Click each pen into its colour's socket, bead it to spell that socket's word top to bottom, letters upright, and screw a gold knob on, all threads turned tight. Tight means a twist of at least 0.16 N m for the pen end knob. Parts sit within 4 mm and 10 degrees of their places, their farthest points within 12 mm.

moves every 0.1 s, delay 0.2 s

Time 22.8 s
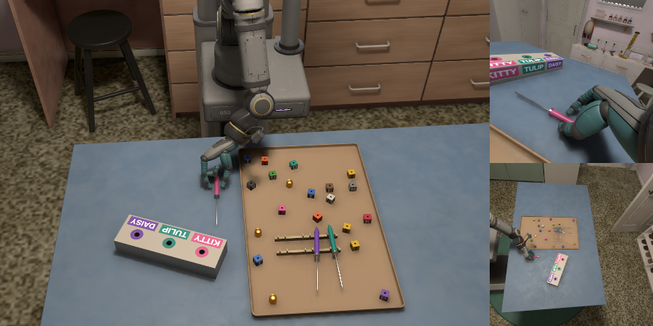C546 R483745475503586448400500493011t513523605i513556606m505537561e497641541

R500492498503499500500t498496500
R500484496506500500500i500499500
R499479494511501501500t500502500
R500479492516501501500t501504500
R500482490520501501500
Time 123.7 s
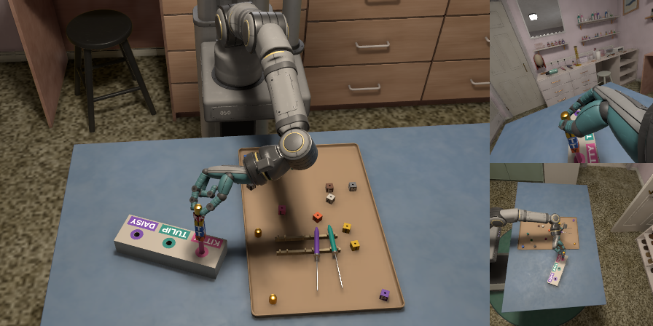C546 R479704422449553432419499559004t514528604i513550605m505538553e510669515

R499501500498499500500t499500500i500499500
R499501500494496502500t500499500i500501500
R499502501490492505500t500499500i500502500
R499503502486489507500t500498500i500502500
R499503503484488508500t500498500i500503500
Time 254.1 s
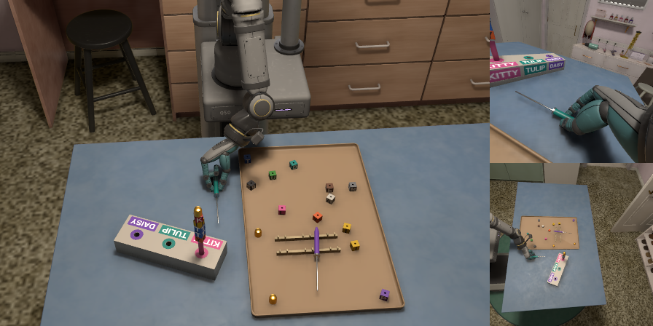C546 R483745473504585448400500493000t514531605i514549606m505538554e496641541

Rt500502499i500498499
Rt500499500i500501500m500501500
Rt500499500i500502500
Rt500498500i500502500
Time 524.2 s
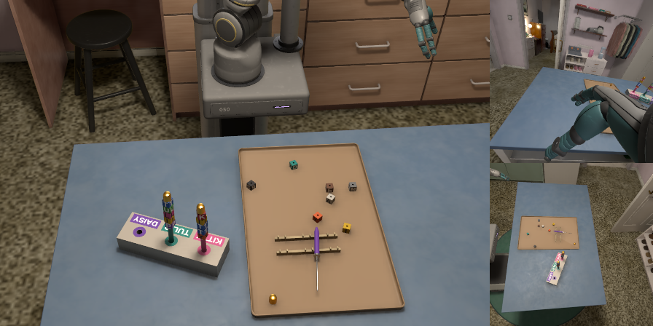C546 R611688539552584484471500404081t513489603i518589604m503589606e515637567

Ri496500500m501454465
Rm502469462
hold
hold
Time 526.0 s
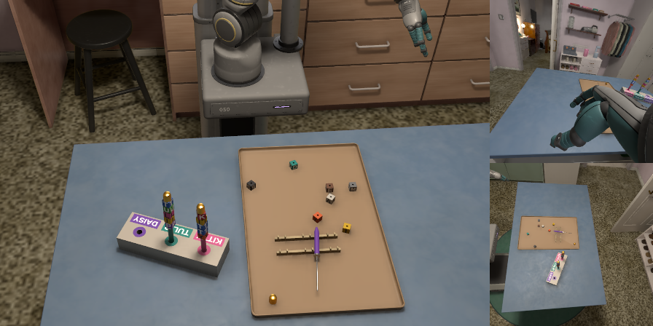C546 R605689535552583479464499407038t513504605i513573605m505537562e512636568

R440503458498521498500t500510499i500492499m500500499
R439504457497521497500t500499500i500498500m501500500
R439504458497521497500t500503500i500496500
R439504457496521497500m500500501
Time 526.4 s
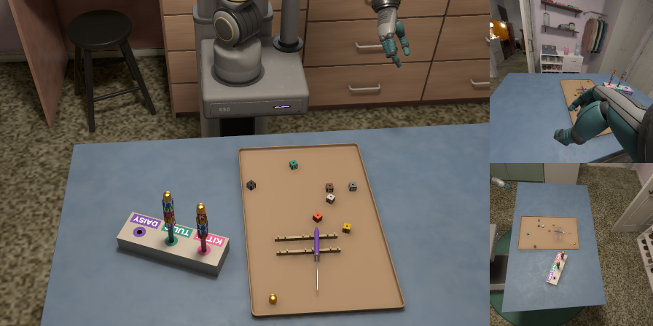C546 R587689522548581467445499417023t513514604i513563605m505537562e504634573

R439504457496520497500t501515497i501487497m500500499
R439504457495520497500t500502500i500499500m499500500
R439504458495519497500t500504500i500496500
R439504458494519496500t499496501i499506501m500500501
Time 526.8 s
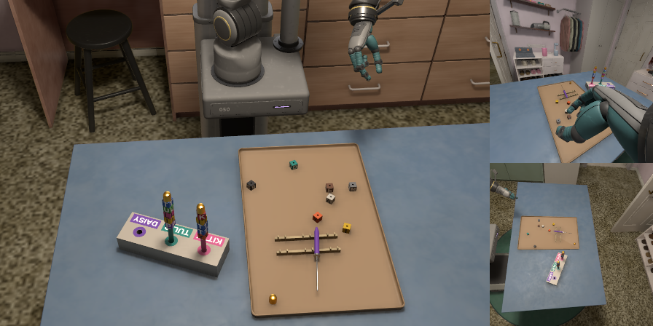C546 R569690508542578454428498431013t513521603i514555604m505537562e498633577

R439504458493518496500
R439504457493517496500
R439504457492516496500t500499500
R439505457491515496500
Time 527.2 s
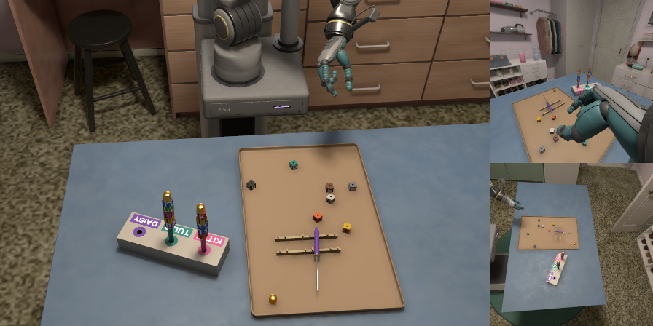C546 R549691494535573441415498447018t513518604i513560605m505537563e494633580

R439505458490514496500
R439505458489513496500
R439505458489512496500
R439505458488512496500
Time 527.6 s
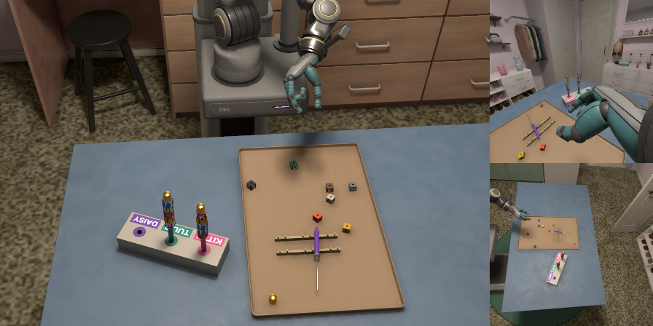C546 R531691480527565429408497462018t513518604i513561605m505537563e494633579

R439505458486511496500
R439506458485509496500
R439506457483507496500
R439506457482506496500
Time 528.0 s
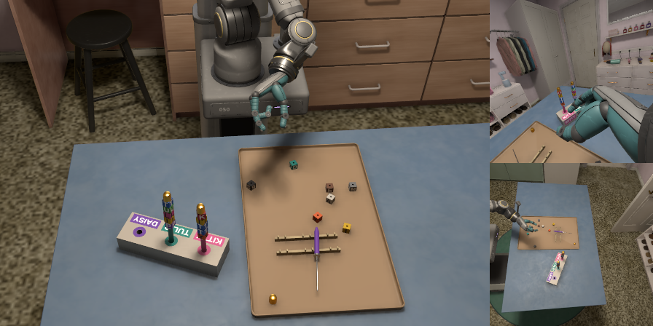C546 R509692465520552417403498476018t513518604i513561605m505537563e496633572

R439507457482506496500
R440507458482506496500
R440507458481506496500
R440507458481505497500
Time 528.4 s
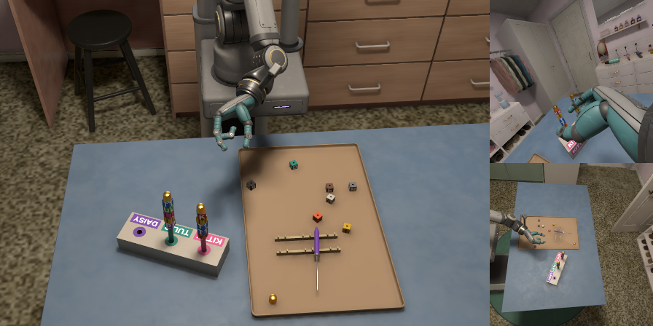C546 R492693452516537408402498482018t513518604i513561605m505537563e497634564

R442507459481505497500
R446508461483505497500
R457510469486504497500
R468513477490503498500
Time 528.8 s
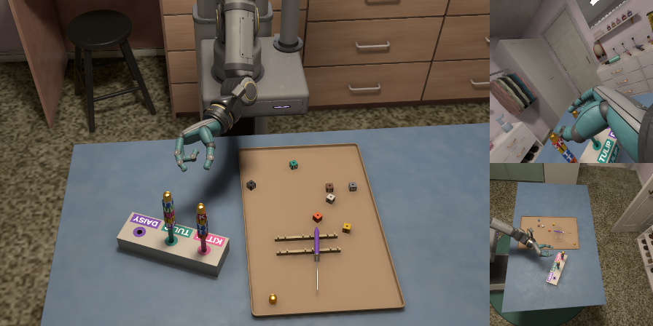C546 R474694439511517402401499488018t513518604i513561605m505537563e496639549

R481515486
R491516493
R497517497498500500500
R499517499
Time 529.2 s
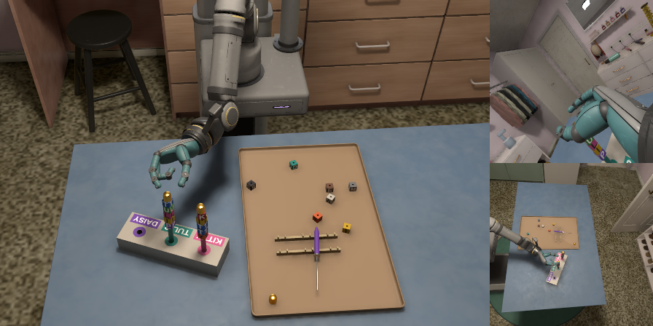C546 R464697431508506401400500492018t513518604i513561605m505537563e494645538

R500517500
R500516500
R500512500
hold
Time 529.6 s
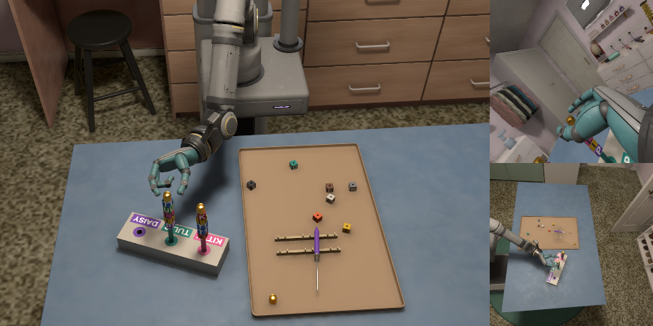C546 R463702431509505400400500491018t513518604i513561605m505537563e493648534

hold
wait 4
R498501501
R497501501
R496501501
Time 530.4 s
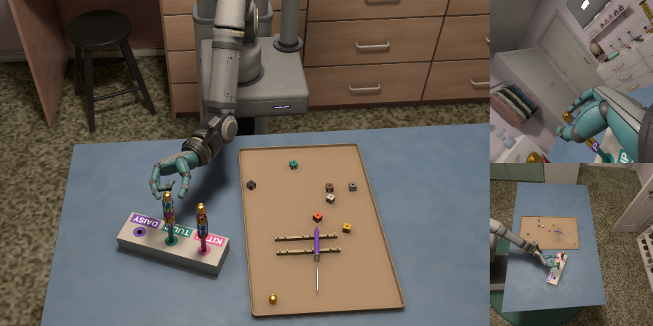C546 R463704431508505400400500491018t513518604i513561605m505537563e493649533

hold
hold
hold
hold
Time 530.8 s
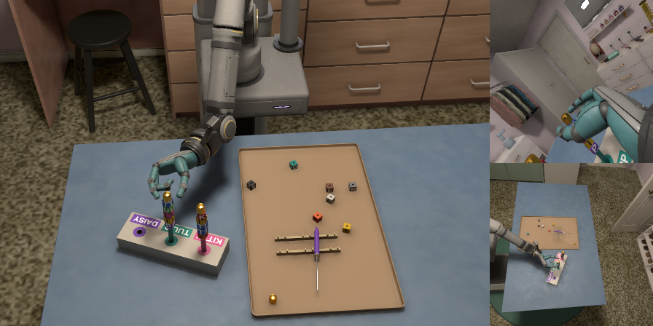C546 R463704431508505400400500492018t513518604i513561605m505537563e493649533

R500502499t500504500i500497500
R501502499t500505500i500496500
hold
Rt500504500i500496500
Rt500504500i500496500
Ri500496500
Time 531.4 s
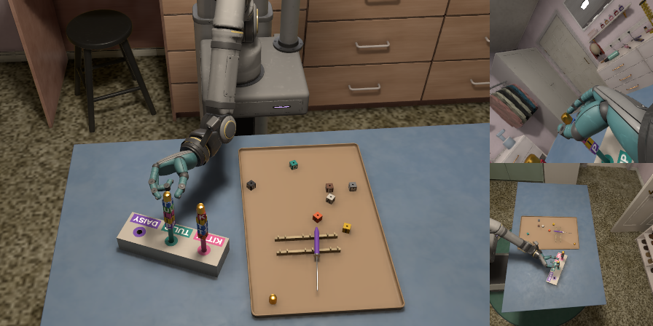C546 R463704431508505400400500492013t513522604i513558605m505537563e493649533

Rt500503500i500496500
Rt500504500i500496500
Rt500504500i500496500
Rt500501500i500498500
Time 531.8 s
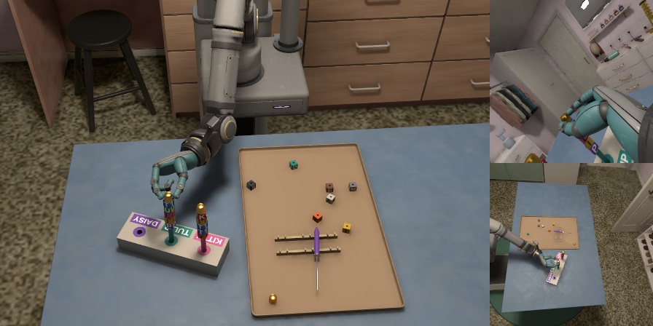C546 R463704431508505400400500491007t513526604i513553605m505537563e493649533

Rt500506498i501494498m500500498
Rt501511496i502489496m500500497
R498501498t501513495i502488495
R497499496t501507498i501493498m500500497
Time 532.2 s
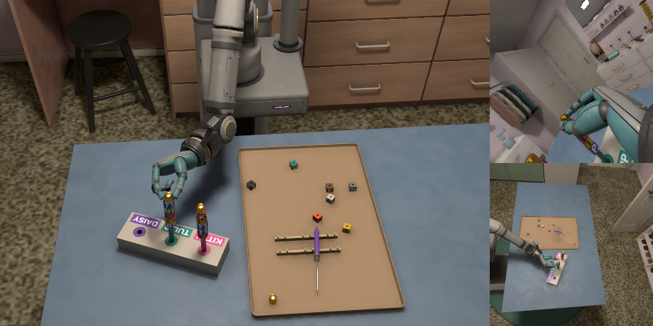C546 R463704431508505400400500491004t513527605i513552605m505537562e493649533

R496498495t500503499i500496499
R497499496m500500497
R498502498
R499506499t501505499i501495499m500500497
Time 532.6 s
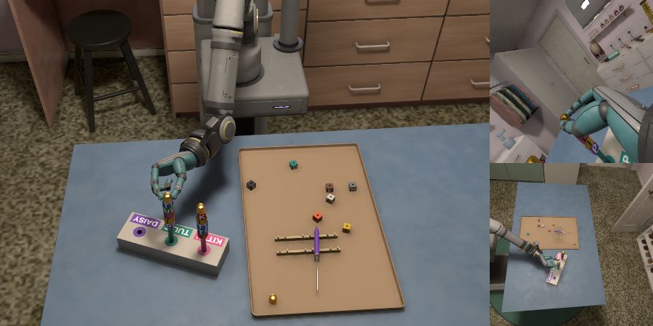C546 R462704430509505400400500491003t513528604i513551605m505537559e493649532

R499507500
hold
hold
hold
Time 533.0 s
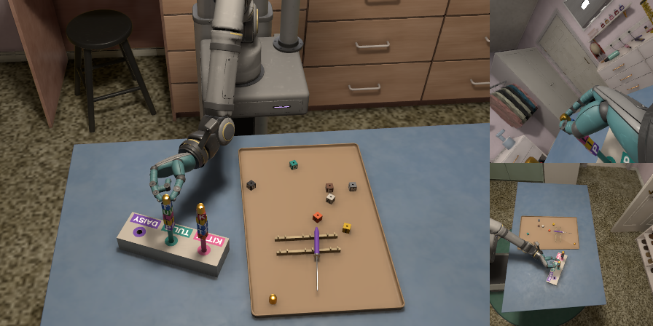C546 R462705430508505400400500492004t514528604i513551605m506537555e493650531

Rt499506498i500494498
hold
Rt499504499i500496499
Rt500501500i500499500
Rt500499500i500501500
Rt500498500i500502500
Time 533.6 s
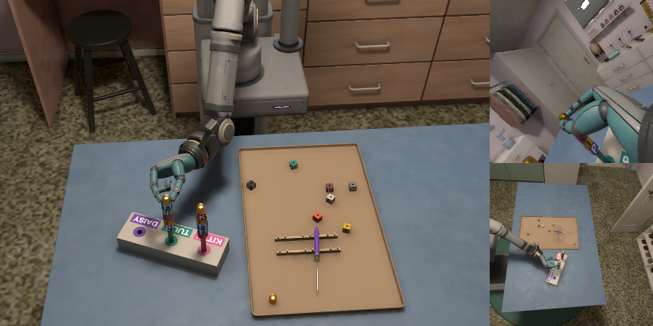C546 R462705430508505400400500492003t513528604i513550605m506537555e493650531

Rt500498500i500502500
Rt500497500i500503500
Rt500494500i500506500m500500501
Rt500492500i500508500m500499503
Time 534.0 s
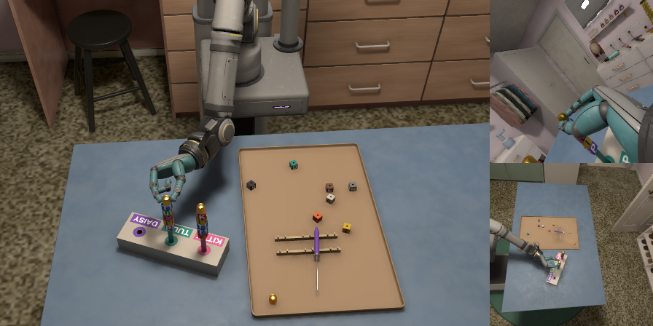C546 R462705430508505400400500491006t514526604i513552605m506537555e493650531

Ri500507500m500498504
Rm500500505
Rt499498500m500501504
hold
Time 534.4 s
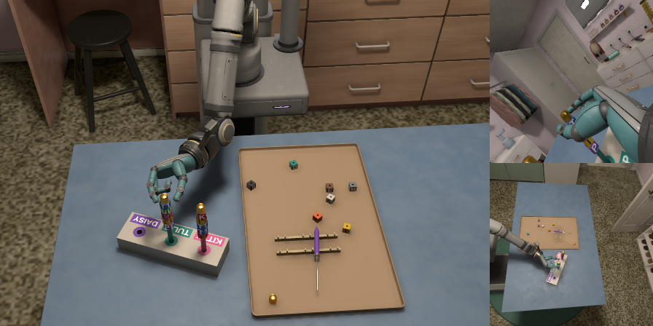C546 R462705430508505400400500491016t513519604i513560605m506536558e493650531

Rm500500502
hold
hold
hold
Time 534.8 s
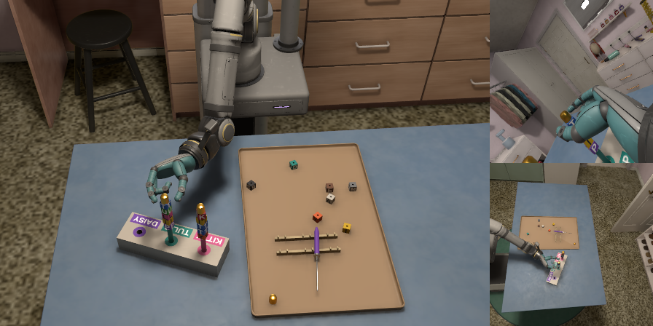C546 R462705430508505400400500491019t513518604i513562605m506537562e493650531

hold
hold
hold
hold
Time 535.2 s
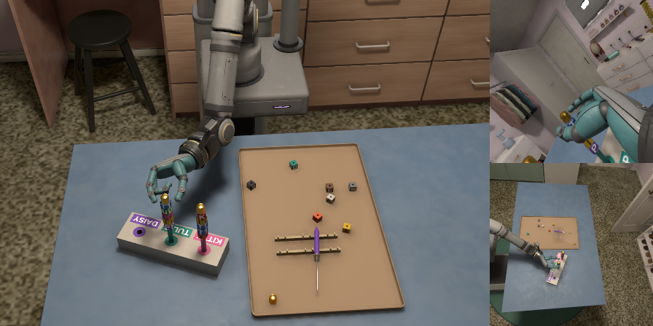C546 R462705430508505400400500491019t513517604i513562605m506536562e493650531

hold
hold
hold
hold
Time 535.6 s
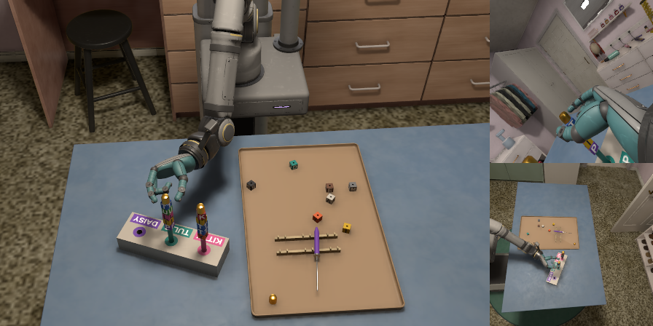C546 R462705430508505400400500491019t513517604i513562605m506536562e493650531

hold
hold
hold
hold
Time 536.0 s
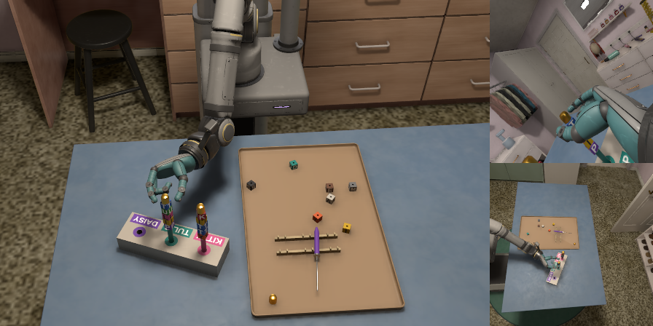C546 R462705430508505400400500491019t513517604i513562605m506536562e493650531

hold
R500501500500499500500
R499502500500497500500
R499502500500495500500
R498502500500495499500
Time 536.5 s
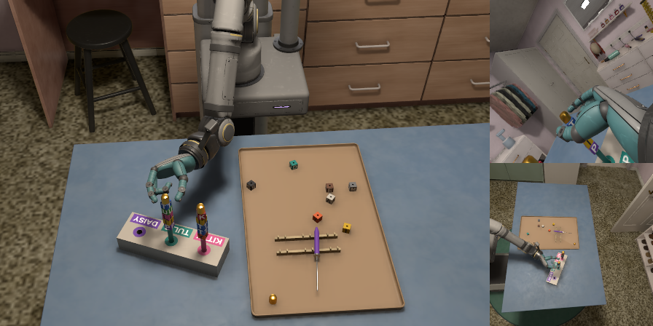C546 R462705430509505401400500491019t513517604i513562605m506536562e493650531

R499502499500495499500
R499502500500495500500
R499502500500494500500
R499502500500494500500
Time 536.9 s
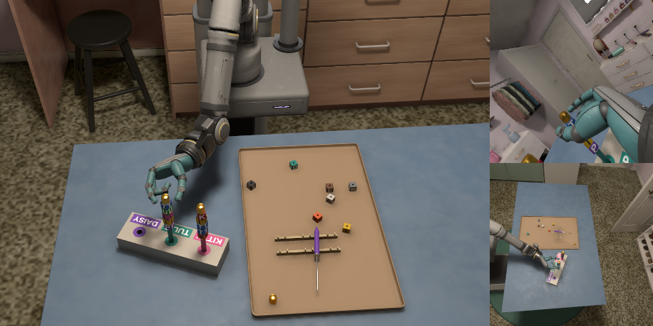C546 R462705430514505401401500486019t513517604i513562605m506536562e492650532

R499502500500494500500
R499502500500495500500
R498502500500495500500
R498502499500495500500
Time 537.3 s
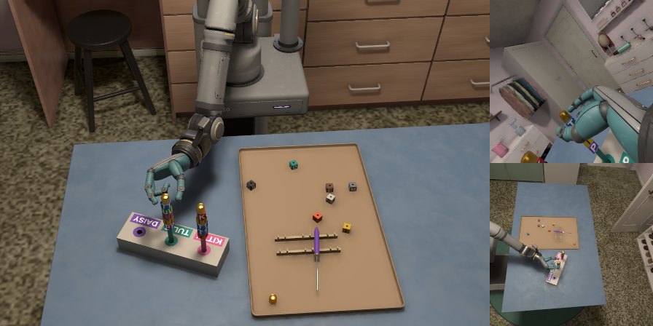C546 R462706430521505402402500479019t513517604i513562605m506536562e490650532

R499502499499494500500
R499502499499494500500
R499502500500495499500
R499502500500495499500
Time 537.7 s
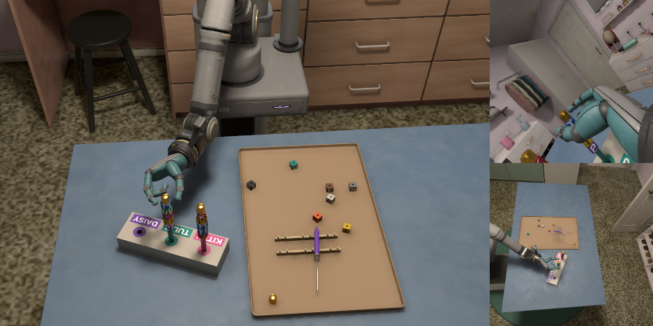C546 R462706430526504404403500474019t513517604i513562605m506536562e489650532

R499502500500495499500
R498502500500494500500
R498502500500494500500
R498502500500494500500
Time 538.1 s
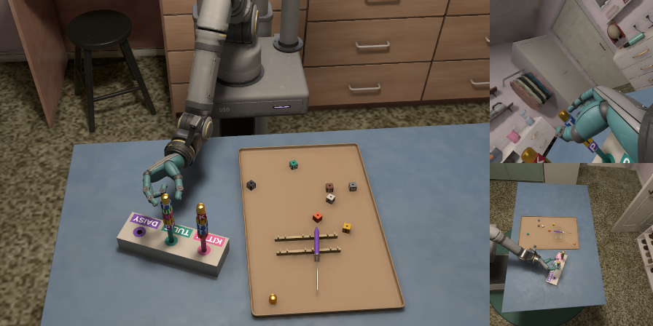C546 R462706430532504405405501468019t513517604i513562605m506536562e487650532

R499502500500495500500
R499502499499495500500
R499502499499495500500
R499502499500495500500
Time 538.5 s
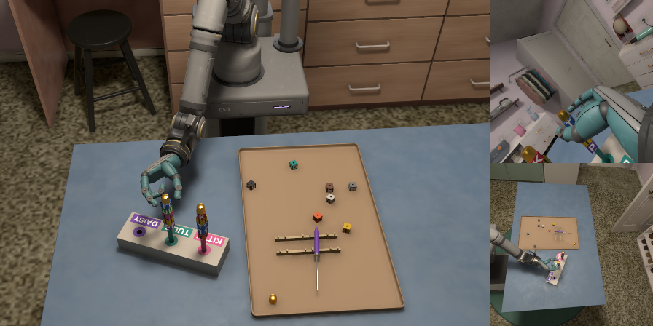C546 R462706430537504407407501463019t513517604i513562605m506536562e485650532

R498502500500495500500
R499502500500494500500
R499502500500494500500
R499502499500494500500
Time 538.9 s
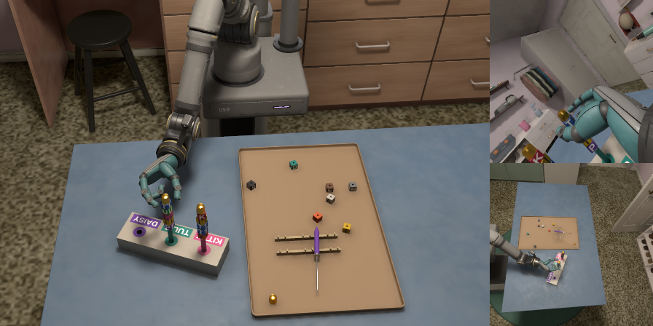C546 R461706430542504410409501458019t513517604i513562605m506536562e484651532

R499502499500495500500
R499502499500495499500
R499502500500495499500
R498502500500495500500
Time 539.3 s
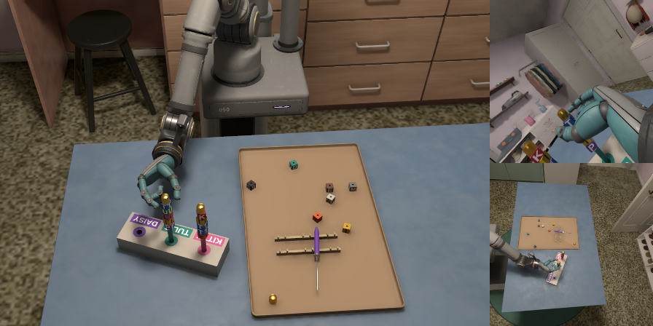C546 R461707430548503412412500452019t513517604i513562605m506536562e482651532

R499502500499495500500
R499502499499494500500
R499502499500494500500
R498502499500494500500
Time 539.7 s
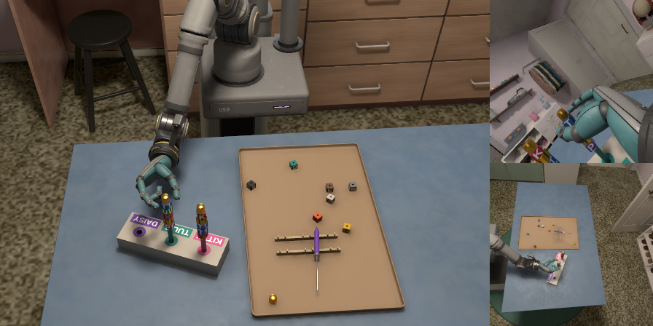C546 R461707430553503415415501447019t513517604i513562605m506536562e481652531

R499502500500495500500
R499502500500495500500
R499502500500495500500
R499502499500495500500
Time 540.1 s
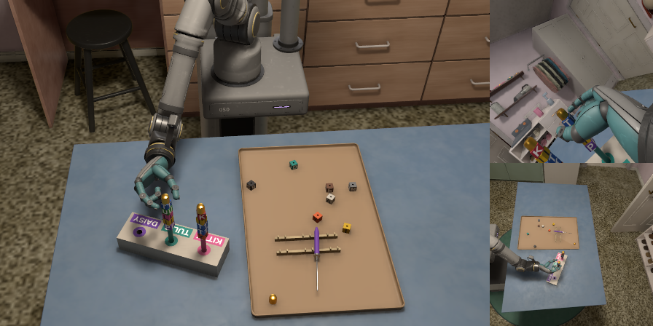C546 R461707430558503419419500442019t513517604i513562605m506536562e479653531

R499502499500495500500
R499502499500494499500
R499502499499494499500
R499502500499494500500
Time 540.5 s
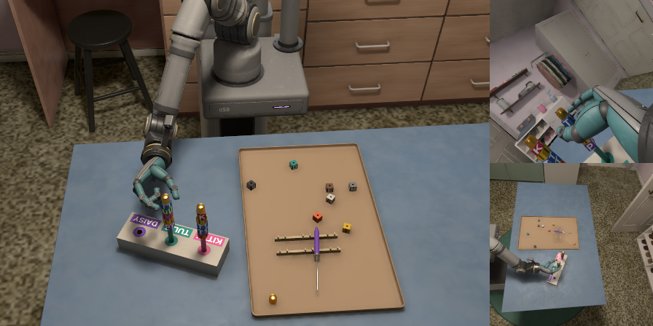C546 R461707429562503422422501438019t513517604i513562605m506536562e477654530

R499502500500495500500
R499502500500495500500
R499502499500495500500
R499502499500495500500
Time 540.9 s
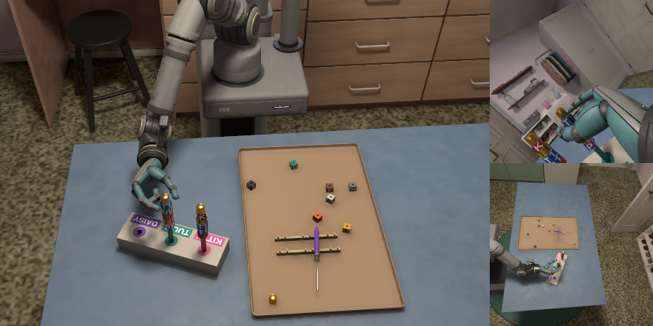C546 R461707429567502426426500433019t513517604i513562605m506536562e476655530

R499502499500495500500
R499502499500495500500
R499502500500494500500
R499502499500494500500
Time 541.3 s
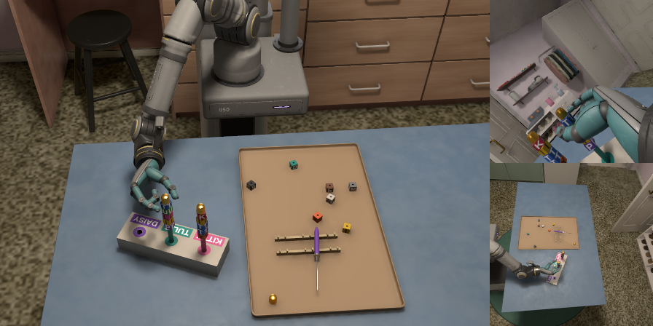C546 R461708429571502430430500429019t513517604i513562605m506536562e474656529

R499501499499494499500
R500502499499495499500
R500502499500495500500
R499502500500495500500
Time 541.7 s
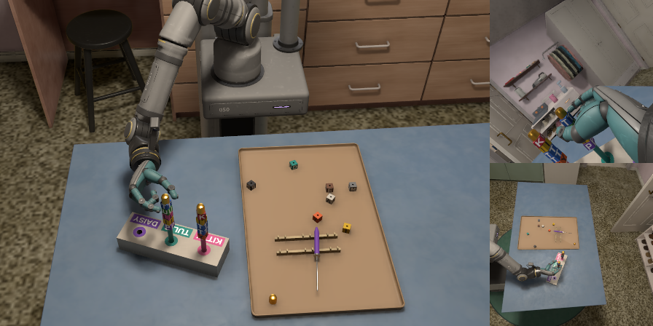C546 R461708429576501435435500424019t513517604i513562605m506536562e473658528

R499502500500495500500
R499502500500494500500
R500502499500494500500
R500502499500494500500
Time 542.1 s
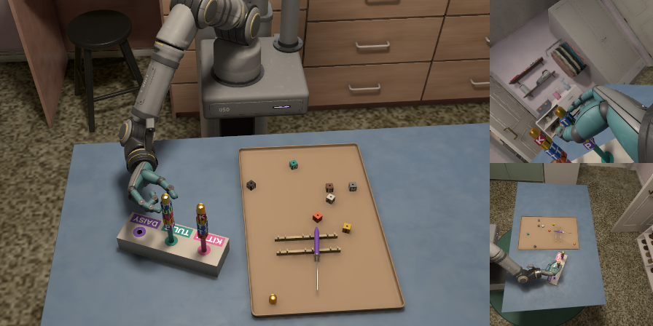C546 R461708429579501439439500421019t513517604i513562605m506536562e472659528

R499502499499495500500
R499502499499495500500
R499502499500495500500
R499502499500495499500
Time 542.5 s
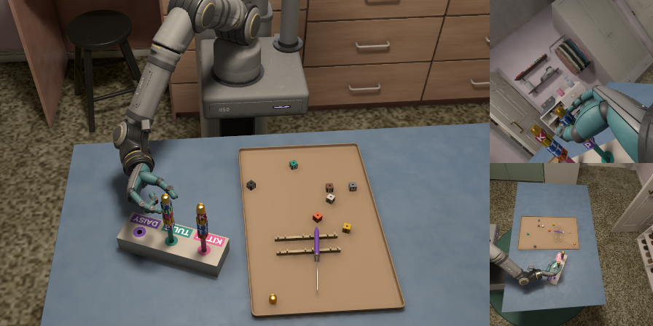C546 R461708429583501444444500417019t513517604i513562605m506536562e470661527

R499502499500495500500
R499502499500495500500
R500502499500495500500
R500501499500495500500
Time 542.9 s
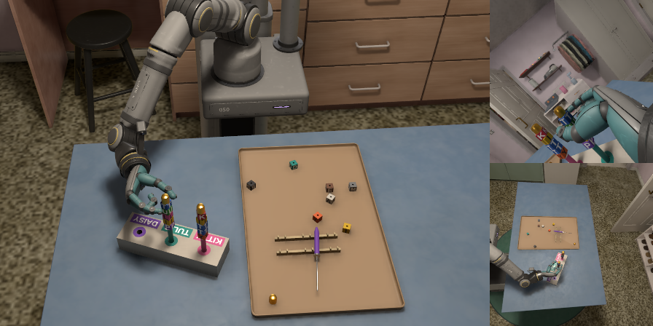C546 R461709429586500448448500414019t513517604i513562605m506536562e469664526

hold
hold
hold
Rt500502500i500497500
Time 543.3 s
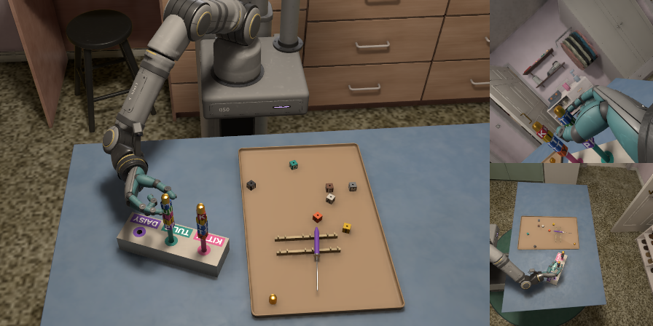C546 R461709429588501453453500412019t513517604i513562605m506536562e468665525

Rt500505500i500495500
hold
Rt500504500i500495500
Rt500504500i500495500
Ri500495500
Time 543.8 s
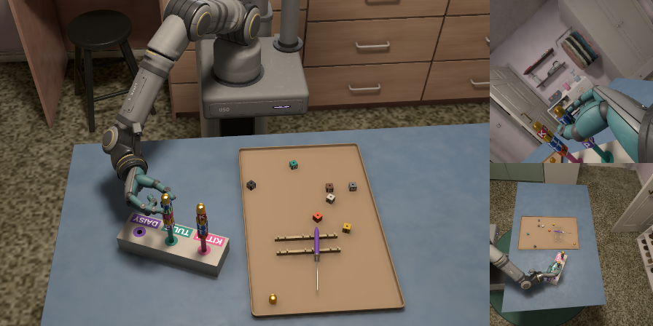C546 R461709429588501453453500412013t513521604i513558605m506536562e468666525

Rt500503500i500495500
Rt500504500i500495500
Rt500504500i501494500
Rt500502499i500496499
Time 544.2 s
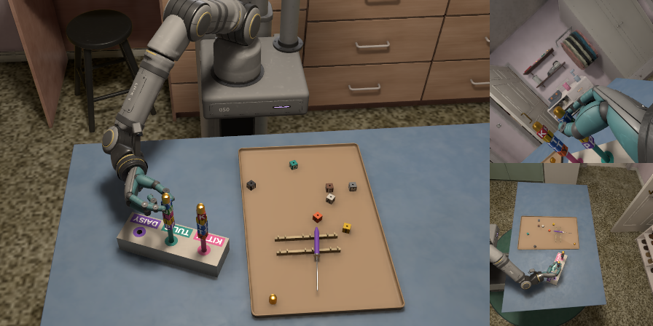C546 R461709429588501453453500412007t513525604i513552606m506536562e468666525

Rt500507498i501492497m500500498
Rt501512496i502489495m500500497
hold
Rt501513496i502489496m500500497
